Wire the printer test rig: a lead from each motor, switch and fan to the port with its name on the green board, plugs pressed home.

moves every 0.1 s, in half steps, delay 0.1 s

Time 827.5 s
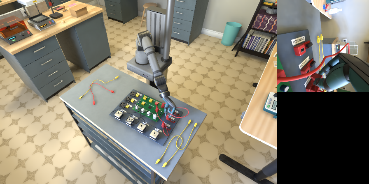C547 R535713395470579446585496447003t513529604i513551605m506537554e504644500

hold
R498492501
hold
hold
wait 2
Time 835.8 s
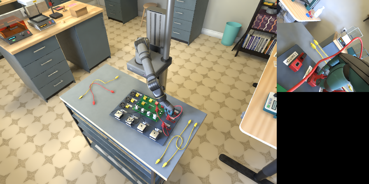C547 R536716397499599485573490432001t509530604i514550605m506537553e498654494

R501504502501520502500i502485494
R501504502500516500500t505514495
R500504503500512500500
R498506501t505514496i502486495
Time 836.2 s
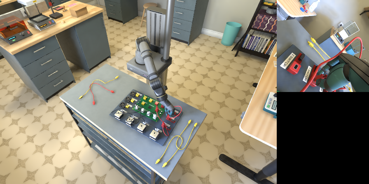C547 R536716397498599486565491424002t509530604i514550605m506537553e501651495

hold
Rt505513496
R500506503
hold
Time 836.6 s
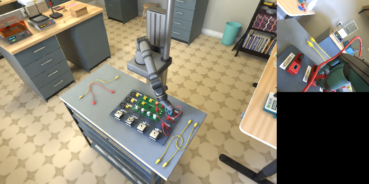C547 R536716397497599485564490424002t509530604i513550605m506537553e501651495

hold
hold
Rt506519493i503480492
R500508500t506521492i503479491
hold
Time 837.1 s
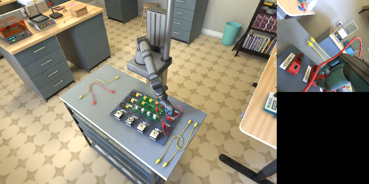C547 R536716397497599485564490423001t509530604i516550605m506537553e501651495

hold
R501510502
hold
hold
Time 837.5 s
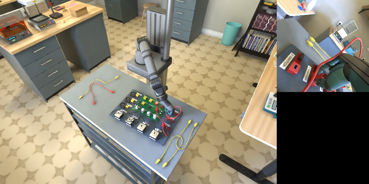C547 R536717397497599485564490423000t509530604i517549606m506537553e501651495

hold
R500508500502490499500t506518493i499482492
R500506500503478500500t506516494i499483493
R500506500503468500500t506515495i499485494
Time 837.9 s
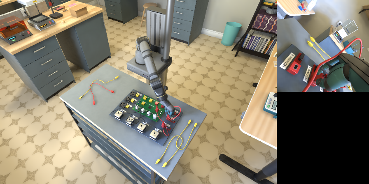C547 R536717397497599485564490424000t509530604i517550606m506537553e501651495

R500506500502462499500t505514495i499485494
R498506501502460499500i500486494
R498506501502460499500t504514496i500486495
R500506500500460500500t504514496
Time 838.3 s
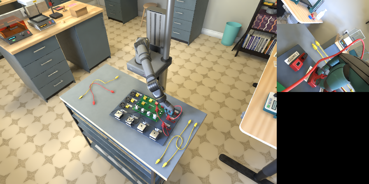C547 R536717397501599486580491441002t510529604i514550605m506537553e497659491

R500506500500460500500i502486495
R500506500500466500500t503513496
R500506500502476499500
R500508503502486499500i502486495
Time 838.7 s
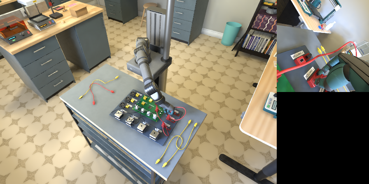C547 R536717397503599486591491459002t512529604i513551606m506537553e498666488

hold
R501506502
hold
hold
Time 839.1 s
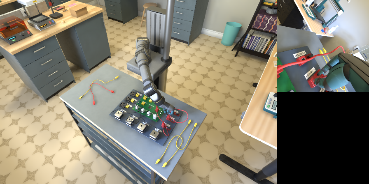C547 R536717397504599487593491464003t512529604i513551606m506537553e499670487

hold
R500506500500510500500t502516495i503484494
R500506500500520500500t502522491i504478490
R498506501500528500500t503523490i505477489
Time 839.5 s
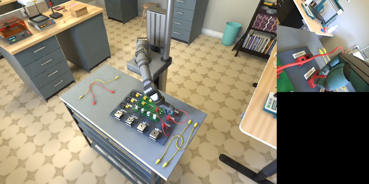C547 R536717397504599486592491461002t513529604i513551606m506537553e499670487

R498506501500530497500i504477489
Rt503523490
R498506501500510500500
hold
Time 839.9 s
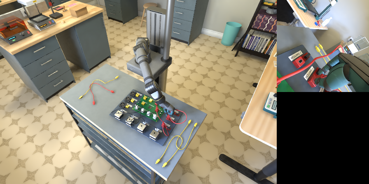C547 R536717397502599486585491448002t512530604i513550605m506537553e497661490

R500506500
hold
R500506500502500499500
hold
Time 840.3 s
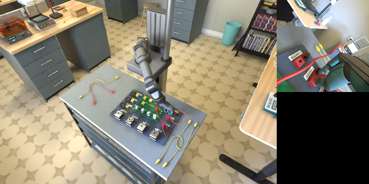C547 R536717397502599486585491447002t512530604i513550605m506537553e497660491

hold
R498506501500492500500t504525489i505475488
R497508500500484500500t504527487i505473486
R497508500500480500500
R497508500502480499500
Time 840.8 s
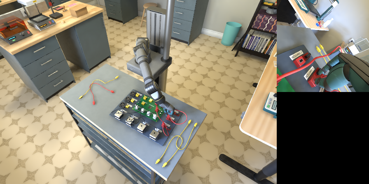C547 R536717397502599486587491452001t512530604i513550605m506537553e497662490

R498510501502484499500t504527487
R498510501
R498512501
hold
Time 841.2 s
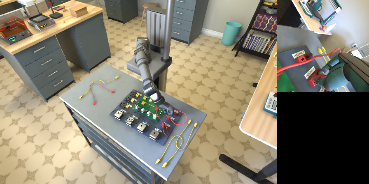C547 R536717397504599486591491459001t513530604i513551605m506537553e498667488

hold
hold
hold
hold
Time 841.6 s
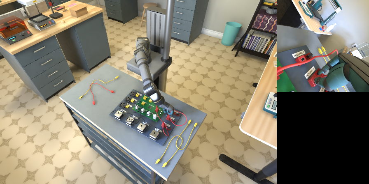C547 R536717397504599486591491459001t513530604i513551605m506537553e498667488

R500514500500502500500t503528487i505471485
R500514500500506500500t504529486i506470484
R498516501501508502500
R498516501503508500500
hold
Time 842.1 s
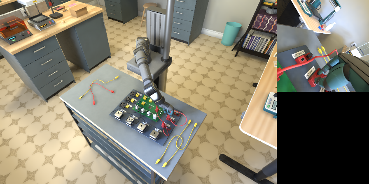C547 R536717397504599486590491457001t513530604i513550605m506537553e497665489

R499516498
hold
hold
hold
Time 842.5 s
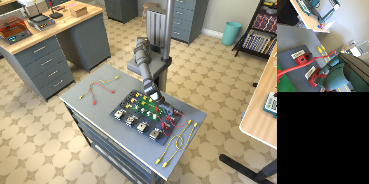C547 R536718397503599486589491455001t513530604i513550605m506537553e497665489

hold
R497516500500502500500t504531484i507469483
R497518500500504500500i507469482
R497518500501506502500
R499512498
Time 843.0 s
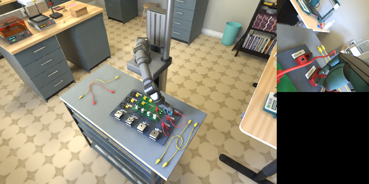C547 R536718397503599486588490453001t512530604i513550605m506537553e496663489

R500514500
R499514498502502499500
hold
hold
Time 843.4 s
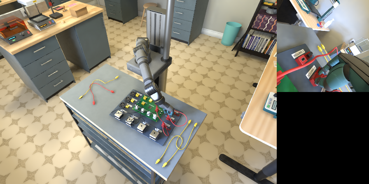C547 R536718397503599486587491452001t512530604i513550605m506537553e497663489

hold
hold
hold
R499500498500500500500
hold
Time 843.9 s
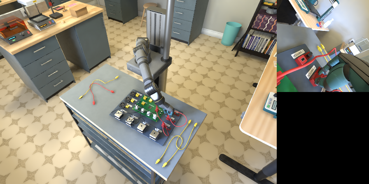C547 R536718397503599486587490451001t512530604i513550605m506537553e497663490

hold
hold
hold
R498500501
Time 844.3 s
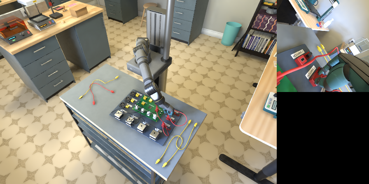C547 R536718397503599486587491451001t512530604i513550605m506537553e496663490

hold
hold
hold
R498498501
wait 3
Ri507470483
Rt503521491i504479490m500500502
Rt501501498i501498498m500499506
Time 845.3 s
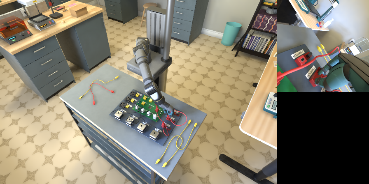C547 R536718397503599486587491451001t512530604i513550605m506537553e496662490

Rt501489500i500510500
Rt500487500i499512500
Rt501486500i499513500m499500503
Rt500493500i499506500m499501506
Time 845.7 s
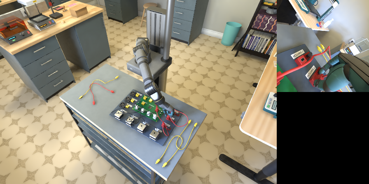C547 R536718397503599486587491451011t513523604i513557605m506536558e496662490

Rt500498500i500501500m499501507
R498500501m500501506
R498504501
R500506500
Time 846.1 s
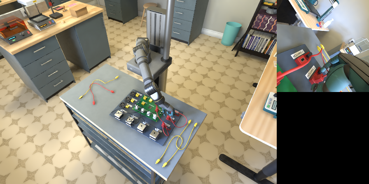C547 R536718397503599486587491451021t513516604i513563605m505537565e496662490

R498494501i500499500
R498472504
R496444508
R492424512m500500499
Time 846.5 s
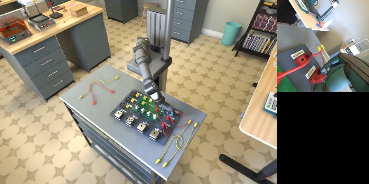C547 R536717397503599486587491451020t513516604i513562605m505537565e496662490

R481414518501504502500
R466418525501508502500m500500498
R439436537504518502500m500500498
R414454547505524503500
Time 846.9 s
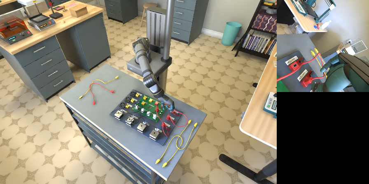C547 R533704400502599486586491450020t513516604i513562605m505537564e495654494

R395474552507530505500
R388484555507532505500
R385494555507534502500
R385496558507534502500
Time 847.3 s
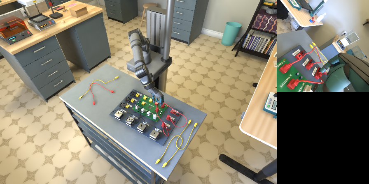C547 R514697409497599489575495434020t513516604i513562605m505537563e487638508

R386500557508534501500
R386500557508534501500
R384500554510534500500
R382500555510534500500
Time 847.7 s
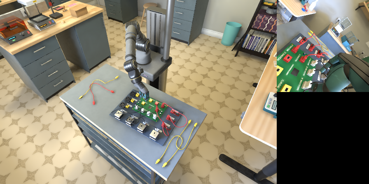C547 R497697418495600494561498421020t513516604i513562605m505537563e484632516

R385502555512534498500
R385506555510534497500
R385514555511534494500
R385522555511534494500
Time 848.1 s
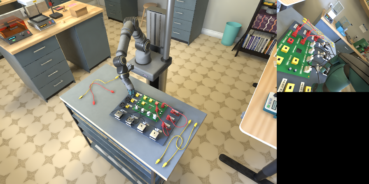C547 R476698428496600501543502410020t513516604i513562605m505537563e482629523

R387528554511534494500
R388534553511534494500
R390538551509532492500
R390540551508532491500
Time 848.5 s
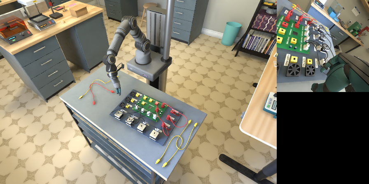C547 R456702438501600507524507403020t513516604i513562605m505537563e478629526

R390542551507532489500
R398540549507532489500
R416532540506526492500
R442522530503518495500
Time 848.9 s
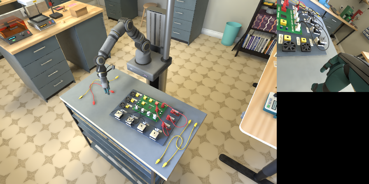C547 R437710447509599511505511401020t513516604i513562605m505537563e472632526

R467512517
R487504506500504500500
hold
hold
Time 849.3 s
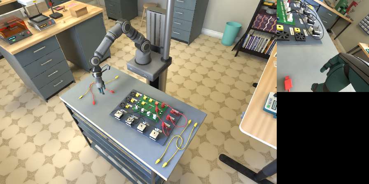C547 R429713450512599512497512401020t513516604i513562605m505537563e468634526

hold
R499500508497506497500t500502500i500498500
R499500514498512494500t500504500i500496500m500500499
R496500527494522489500t501514497i501486497m500500497
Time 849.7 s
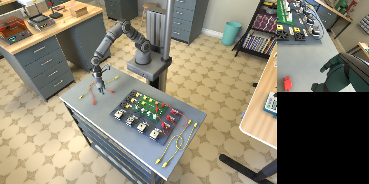C547 R430713451513598511495512401019t513517604i513561605m505537563e469633527

R495498532492530484500t500501500i500499500m500500499
R495498538488534476500
R495498535487532472500
R494500533486528470500t500497501m500500501
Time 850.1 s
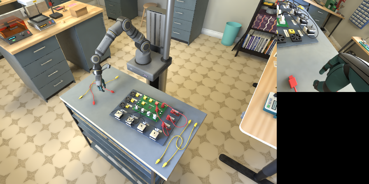C547 R429713456523597504481509402012t513522604i513556605m505537561e469631531

R494502531485526469500
R494502528482522466500
R495502525482520463500
R493502523481520464500
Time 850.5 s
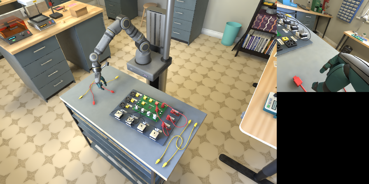C547 R429713461541591490466505406016t513519604i513559605m505537562e467631535

R495504522481518464500
R496504521478518464500
R496504521478516464500e473516514
R496504521478516464500
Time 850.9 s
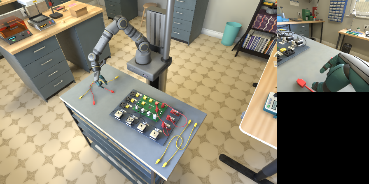C547 R429713464558578474456503410016t513519604i513559605m505537562e463633539

R498504520477514465500
R500512516478514469500
R505520509481510474500
R508528501489508483500
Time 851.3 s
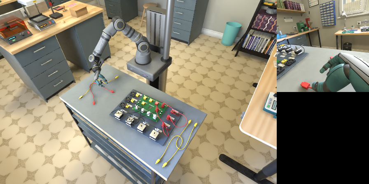C547 R429713467569559459448501414016t513519604i513559605m505537562e458636542

R510528497494504492500
R509520495
hold
hold
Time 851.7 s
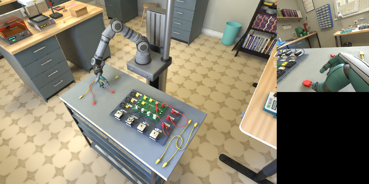C547 R431718467572552453445500416016t513519604i513559605m505537562e454639543

hold
R506502495
R515504490
R529508482501500502500
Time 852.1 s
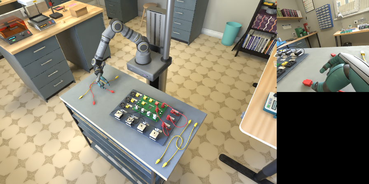C547 R431718466572552453445500416016t513519604i513559605m505537562e454639543

R535512477503502503500
R537518475
R530520480
R518522488
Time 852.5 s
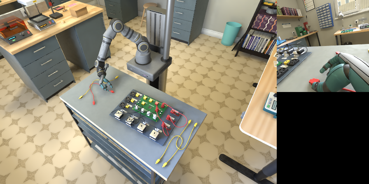C547 R437721462571553453445500417016t513519604i513559605m505537562e455639541

R511522494
R505520496
R502514499
hold
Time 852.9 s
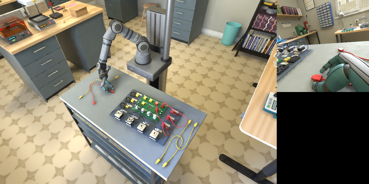C547 R439724461571553453445500417016t513519604i513559605m505537562e454640540

R500502500
Rt499500500
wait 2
Rt499505500i500496500
hold
Rt499505500
Rt499505500i500496500
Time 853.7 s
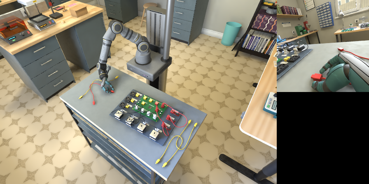C547 R439725461571553453445500417012t514522605i513556605m505537562e453641540

Rt499504500i500496500
Rt499505500i500496500
Rt499505500i500495500
Rt499505500i500495500
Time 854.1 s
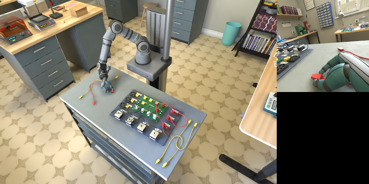C547 R439725461571553453445500417007t514526605i513553605m505537562e453641540

Rt499502500i500498500
Rt499506498i500495498m500500499
Rt500511496i502490496m500500497
Rt500515495i502486495
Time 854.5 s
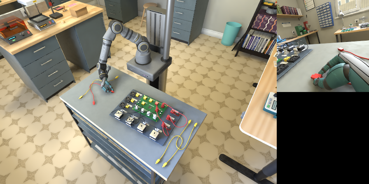C547 R439725461571553453445500417004t514527605i513552606m505537562e453641540

R500498500t500514495i502487495m500500497
R500490500t500510497i501491497m500500497
R496474501t500506498i501494498
R487456503m500500497
